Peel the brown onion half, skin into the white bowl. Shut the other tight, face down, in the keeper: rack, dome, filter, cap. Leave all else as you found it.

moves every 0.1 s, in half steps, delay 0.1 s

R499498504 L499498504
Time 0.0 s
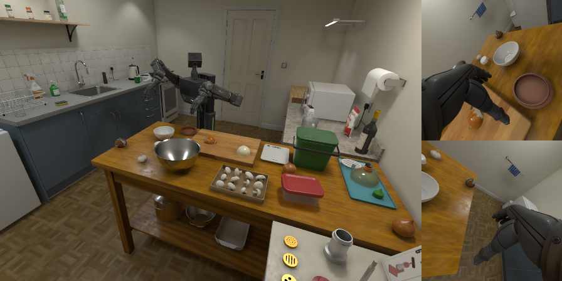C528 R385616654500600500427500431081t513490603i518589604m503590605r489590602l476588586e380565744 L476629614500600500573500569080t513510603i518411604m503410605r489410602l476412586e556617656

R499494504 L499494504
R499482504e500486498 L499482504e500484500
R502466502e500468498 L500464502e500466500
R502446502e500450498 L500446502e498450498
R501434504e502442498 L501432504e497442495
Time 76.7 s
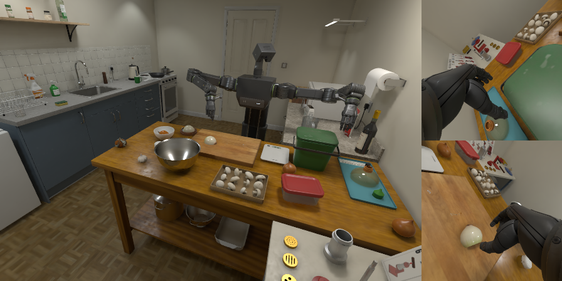C528 R506628576500600499506499400025t513513605i512565605m505536562r491534555l482532550e467573664 L683606496499600501540500592072t513503604i518418605m503418605r489418602l477419589e703586586

L607564412497432497500
L604578420499434497500
L600592431499434497500
L594604444499434496500
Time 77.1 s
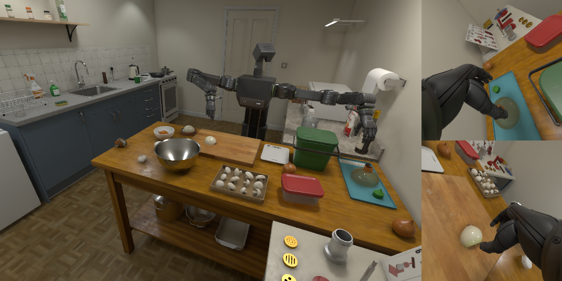C528 R506628576500600499506499400025t513513605i512565605m505536562r491534555l482532550e467573664 L698616483498600501508500600072t513503604i518418605m503418605r489418602l477419589e699587579

L584612459499436496500
L571614474499442496500
L554604485497454497500
L539590492497466497500
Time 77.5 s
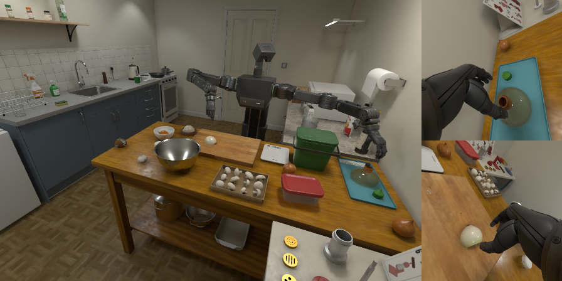C528 R506628576500600499506499400025t513513605i512565605m505536562r491534555l482532550e467573664 L712634476499600501473499596072t513503604i518418605m503418605r489418602l477419589e693591572

L524568498499478497500
L513546500
L506524502501494498500
hold
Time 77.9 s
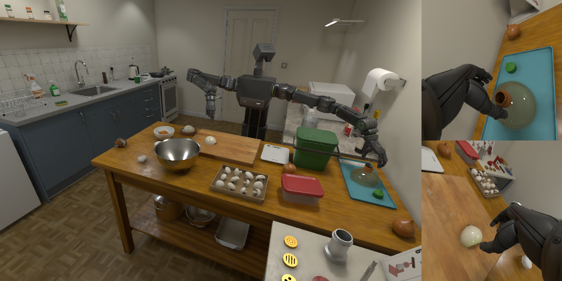C528 R506628576500600499506499400025t513513605i512565605m505536562r491534555l482532550e467573664 L716645475499600500461500592072t513503604i518418605m503418605r489418602l477419589e690595569

hold
hold
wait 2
L499506504t500496500i500504500m500504500r500503500l500504502
L501516504t500495500i500505500m500505500r500505500l500505502
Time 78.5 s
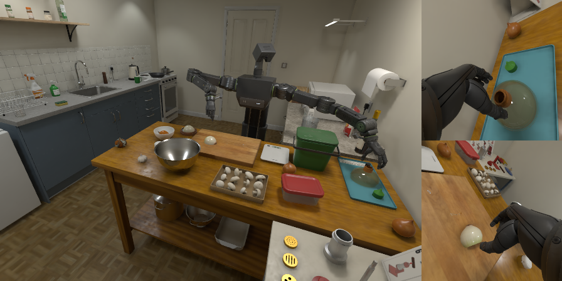C528 R506628576500600500506500400025t513513605i512565605m505536562r491534555l482532550e467573664 L716646474500600500460500592072t513503604i518418605m503418605r489418602l477419589e689596569

L502532505t500495500m500505500l500505502e492506493
L502542505t500495500i500504500m500505500r500505500l500505501
L501540503498500499500t500495500i500505500m500505500r500505500l500505500
L499532502t500495500m500505500r500505500l500504500
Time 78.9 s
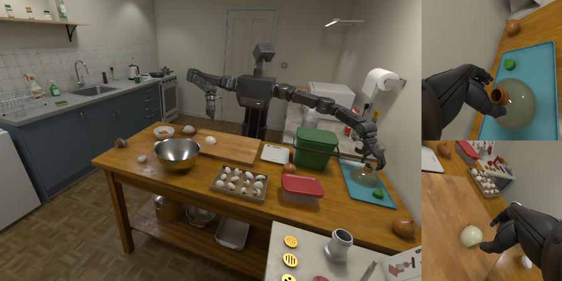C528 R506628576500600500506500400025t513513605i512565605m505536562r491534555l482532550e467573664 L717651475500600500460500592061t513497605i517423605m503424605r489423602l477425592e688597568

L499518502t500495500i500505500m500505500r500505500l500504500
L501508504t500496500i500505500m500505500r500505500l500505500
L499500504t500496500i500505500m500505500r500505500l500505500
Lt500496500i500505500m500505500r500505500l500504500
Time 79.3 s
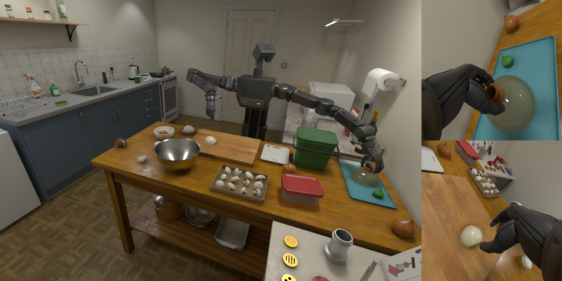C528 R506628576500600500506500400025t513513605i512565605m505536562r491534555l482532550e467573664 L717655474500600500460500592049t513492605i517430605m503430605r489429602l477431592e687599567

Lt500496500i500505500m500505500r500505500l500505500
Lt500496500i500505500m500505500r500505500l500505500
Lt500496500i500505500m500505500r500505500l500505500
Lt500499500i500505500m500505500r500505500l500505500
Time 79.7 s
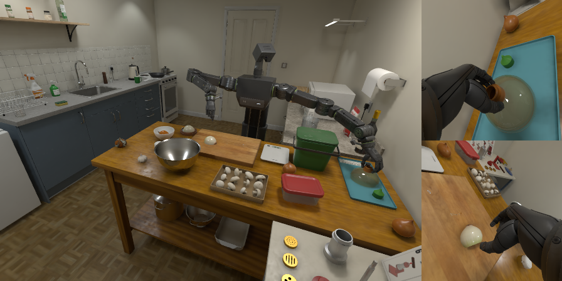C528 R506628576500600500506500400025t513513605i512565605m505536562r491534555l482532550e467573664 L717655475500600500460500592039t513488605i517436605m503436605r489435602l477438592e687599567

Li500501500m500501500r500506500l500502500
Lt500489498i500504499m500502499
L499496504t501478495i500508498m500504498
L499492504t502473493i500512497m500507498
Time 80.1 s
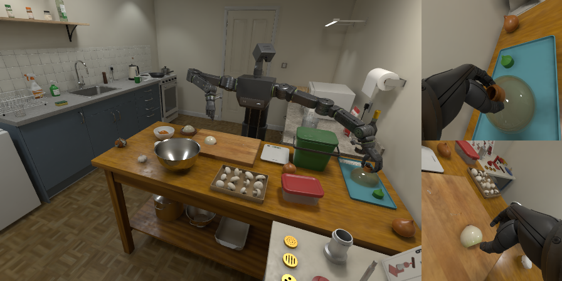C528 R506628576500600500506500400025t513513605i512565605m505536562r491534555l482532550e467573664 L717655475500600500460500592037t513487605i517438605m503437606r489442602l477441592e687599567

L499480504i500513497m500508498
L499464504i499515496m500511497r500502500l500502500
L498446506500502500500
L497432508498504499500
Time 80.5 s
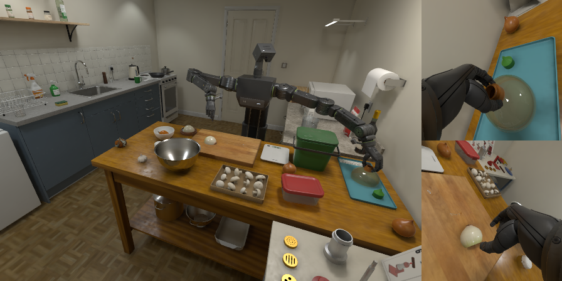C528 R506628576500600500506500400025t513513605i512565605m505536562r491534555l482532550e467573664 L717653474500600500460500592034t513484604i518438605m503436606r489442602l477441592e688598568

L495414509496512499500t501476493
L496400511492518497500
L493390514491524497500
L492386518491526497500i500515497m501510497r500504499
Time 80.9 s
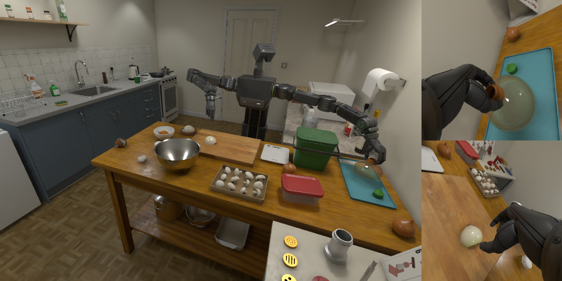C528 R506628576500600500506500400025t513513605i512565605m505536562r491534555l482532550e467573665 L717638475501600497467503594033t513484604i517438605m503437605r489444602l477443592e694592573

L490384522490526499500
L488384523490528499500
L487386525488528498500r500501500
L486386527488528498500
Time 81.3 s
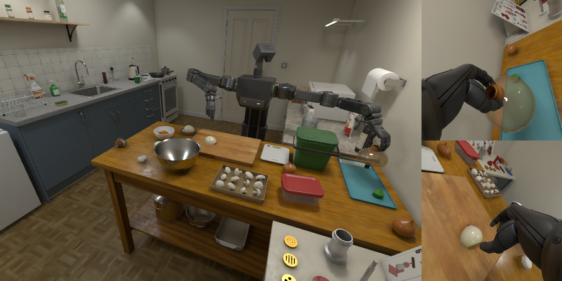C528 R506628576500600500506500400025t513513605i512565605m505536562r491534555l482532550e467573664 L715622478502600492479508598033t513484604i518439605m503437605r489445602l477443592e697589577

L486386529490526499500
L488390530489526500500
L489406526491522501500
L491426520494518500500
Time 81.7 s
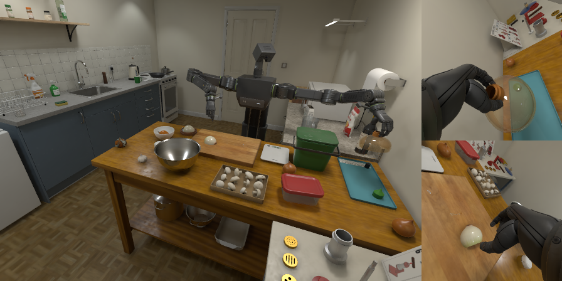C528 R506628576500600500506500400025t513513605i512565605m505536562r491534555l482532550e467573664 L713603482501599486495514599033t513484604i518439605m503437605r489445602l477443592e700586581

L493454513496510501500
hold
hold
hold
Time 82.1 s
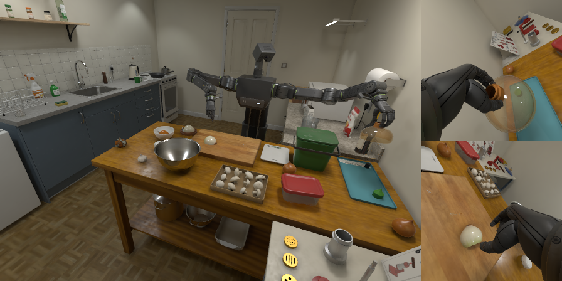C528 R506628576500600500506500400025t513513605i512565605m505536562r491534555l482532550e467573664 L712594484500598482503518598033t513484604i518439605m503437605r489445602l477443592e700585580

hold
L498498506 B499494493
B497483480
B494469464
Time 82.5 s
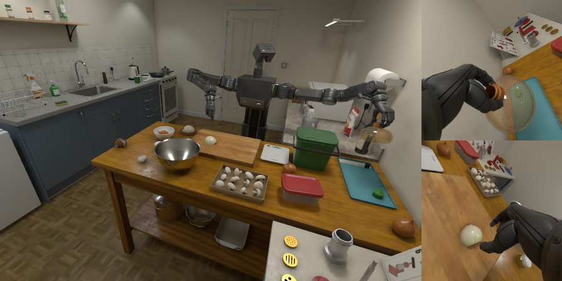C528 R505628577500600500505500400025t513513605i512565605m505536562r491534555l482532550e467573665 L710595483499598483504518598033t513484604i518439605m503437605r489445602l477443592e699585580

Lt500475493r501501499 B492457450
B489448438
B487441430
L501498504r500503499 B485436424
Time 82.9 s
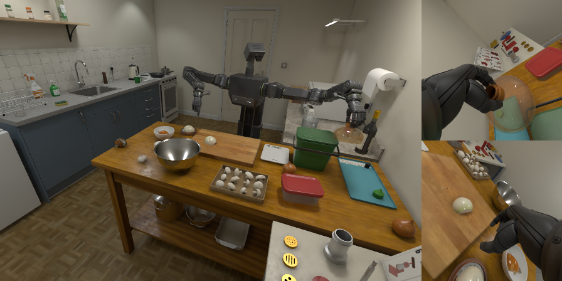C528 R477628604500600500490500401025t513513605i512565605m505536562r491534555l482532550e456573694 L666594480497598483518518597033t513484604i518439605m503437605r490444602l477443592e675585579

B485434422
B485435423
B486439427
B488444434
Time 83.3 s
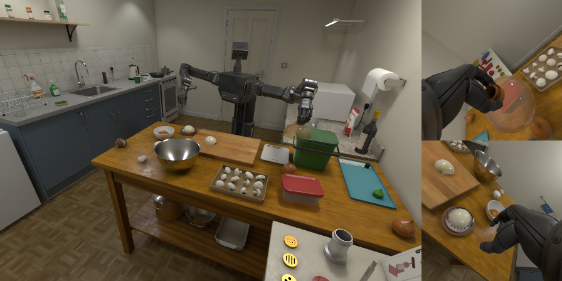C528 R447628650500600499468499405025t513513605i512565605m505536562r491534555l482532550e445573741 L605594488493598484539518590033t513484604i518439605m503437605r489445602l477443592e634585581

B490453444
B493464457
B495477472
B498489487
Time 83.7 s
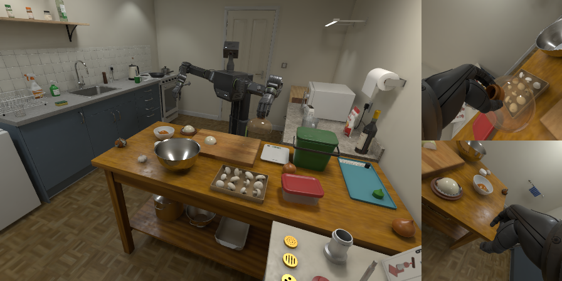C528 R432628685500600499455499411025t513513605i512565605m505536562r491534555l482532550e444573778 L564593502491598484552518584033t513484604i518439605m503437605r489445602l477443592e605585589

hold
hold
hold
hold
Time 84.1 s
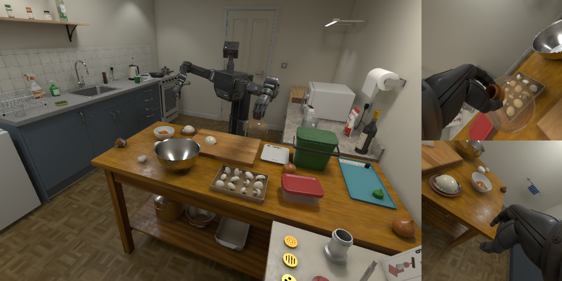C528 R432628686500600500454500411025t513513605i512565605m505536562r491534555l482532550e445573782 L562595501490598485553518583033t513484604i518439605m503437605r489445602l477443592e601585591

hold
hold
hold
hold
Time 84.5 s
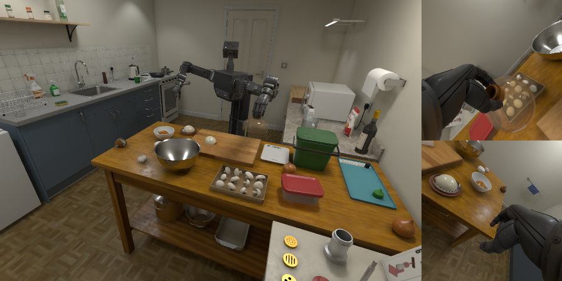C528 R432628687500600499453499411025t513513605i512565605m505536562r491534555l482532550e445573783 L561594502491598485553518583033t513484604i518439605m503437605r489445602l477443592e601585591

hold
hold
hold
L488496513
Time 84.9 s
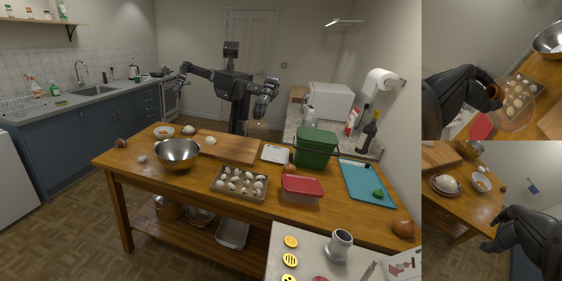C528 R432628686500600500454500411025t513513605i512565605m505536562r491534555l482532550e445573783 L562594501490598485553518583033t513484604i518439605m503437605r489445602l477443592e601585591

L472498520
L446502534502500500500
L425504550
L402508567504500497500
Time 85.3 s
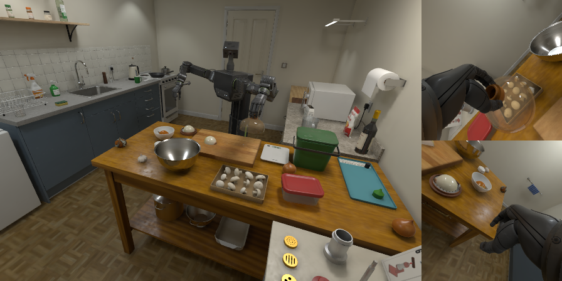C528 R432628686500600500454500411025t513513605i512565605m505536562r491534555l482532550e445573783 L556595504491599485553517583033t513484604i518439605m503437605r489445602l477443592e602585591

L385510583
L377514595504500497500
L376518603504500499500
L379522607506500499500
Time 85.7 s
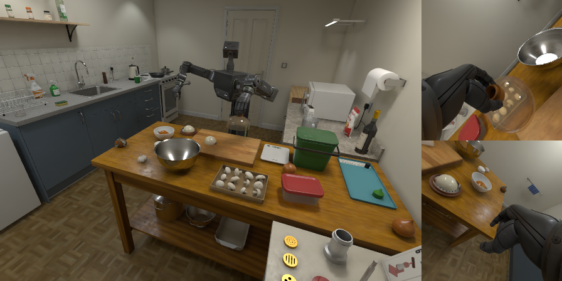C528 R432628687500600500454500411025t513513605i512565605m505536562r491534555l482532550e445573783 L537597517493599487553515584033t513484604i518439605m503437605r489445602l477443592e602586592

L382524610506500499500
L387526613506500499500
L389526617
L392528618504500499500e445506481
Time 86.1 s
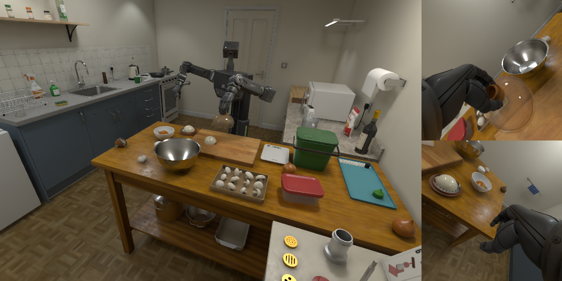C528 R432628686500600500454500411025t513513605i512565605m505536562r491534555l482532550e445573782 L518601535494599489552512584033t513484604i518439605m503437605r489445602l477443592e598587590

Re500496498 L394532620505500497500e441492480
Re500498498 L397534622e435472483
L400536621505500497500e432456486
L405536622e426446489
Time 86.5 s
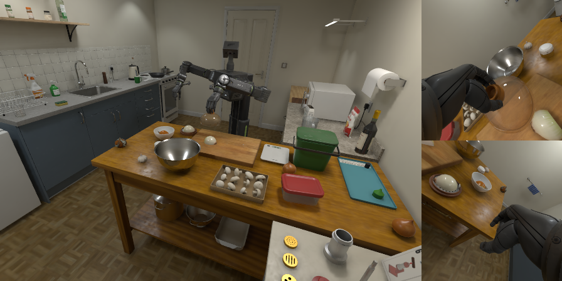C528 R432628687500600500453500411025t513513605i512565605m505536562r491534555l482532550e445572782 L500607555495600492552510585033t513484604i518439605m503437605r489445602l477443592e589586587

L409540623506500499500e417442493
L412544627e405444497
L414546626505500497500e393440504
L418550627e384434514
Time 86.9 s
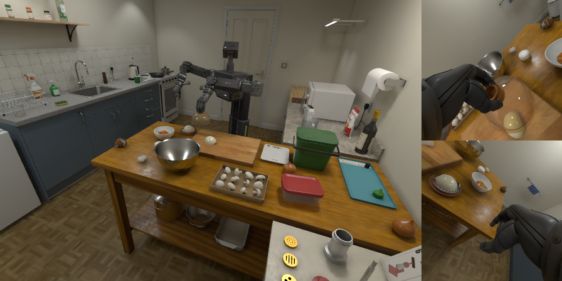C528 R432628687500600499454499411025t513513605i512565605m505536562r491534555l482532550e445573782 L484614575496600494552507585033t513484604i518439605m503437605r489445602l477443592e576577585

L422554628505500497500e377422528
L427558630e370418543
L433560628504500499500i499515496m501511497r501501500e366428554
L442566624504500499500e367448560
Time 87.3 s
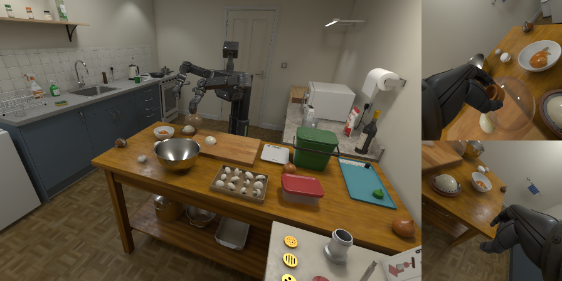C528 R432628687500600500453500411025t513513605i512565605m505536562r491534555l482532550e445573782 L471624597498600496553504585033t513484604i518439605m503437605r489445602l477443592e556565589

L451568616504500499500e376468562
L462566600504500499500
L472558579504500499500
L482544553
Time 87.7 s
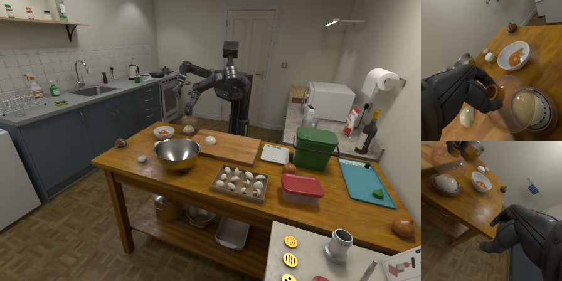C528 R432628687500600499453499411025t513513605i512565605m505536562r491534555l482532550e445572782 L462635615499600498552503585033t513484604i518439605m503437605r490444602l477443592e535558599

L492530530
L499516515
hold
hold
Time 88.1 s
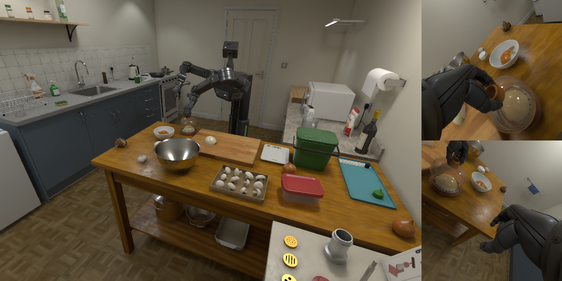C528 R432628687500600499454499411025t513513605i512565605m505536562r491534555l482532550e445572783 L460640621499600499552502585033t513484604i518439605m503437605r490444602l477443592e528561602

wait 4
L504498497
Lt502475493i499515496r500502499
L504498497
hold
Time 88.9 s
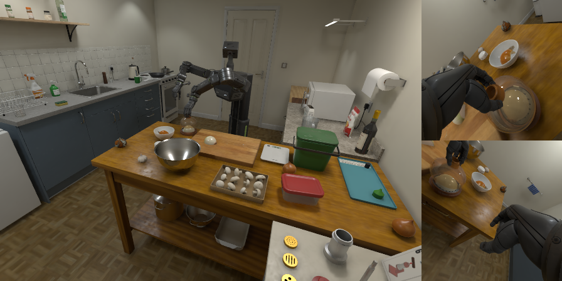C528 R432628687500600499454499411025t513513605i512565605m505536562r491534555l482532550e445572783 L460640621499600499552501585033t513484604i518439605m503437605r490444602l477443592e528562602

hold
hold
L502500500
L502504498
L502508498
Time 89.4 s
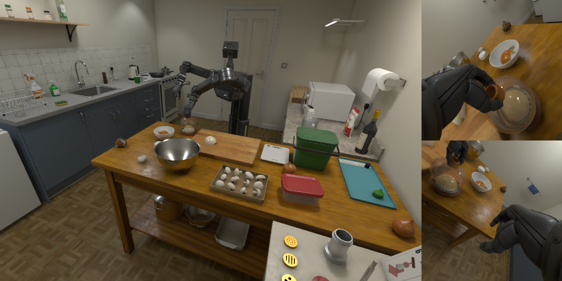C528 R432628687500600499454499411025t513513605i512565605m505536562r491534555l482532550e445572783 L460641621499600499552501585033t513484604i517439605m503438605r490445602l477443592e528562601

L502518498
L502526500
L502534500
L502536502e484518503
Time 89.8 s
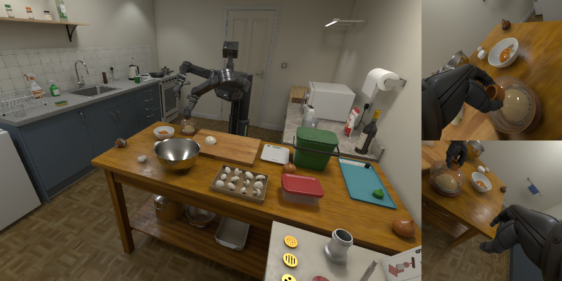C528 R432628687500600499454499411025t513513605i512565605m505536562r491534555l482532550e445572783 L460644620499600499552501585033t513484604i517439605m503438605r490445602l477443592e527563601

L502534502500502500500e485516505
L502530502500506500500
L504524501500520500500
L504516501500538500500
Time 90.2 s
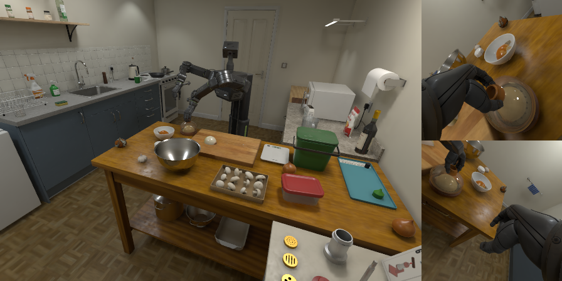C528 R432628687500600499454499411025t513513605i512565605m505536562r491534555l482532550e445572783 L460650620499600499554501584033t513484604i517439605m503438605r490445602l477443592e525566602

L505508503502562500500e550532457
L505504503502582500500e570544445
L505502503500594500500e580552443
L507502503500600502500
